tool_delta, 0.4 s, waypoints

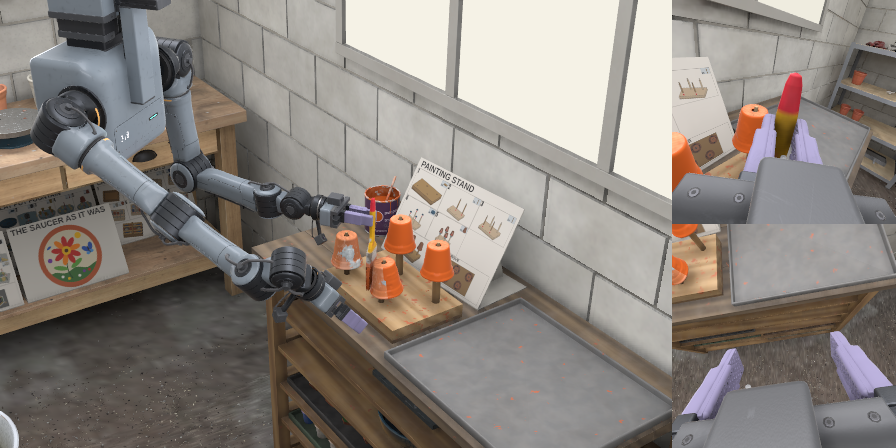R 9 1124 1651, 54 76 35, 55 0 -84, 94. L 76 1159 2141, 93 2 -36, -36 -1 -93, 20. Base. Camera 2300, 0 48 88, 100 1 0

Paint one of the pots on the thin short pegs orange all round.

R500500500 L548500509500501500480 B500500500
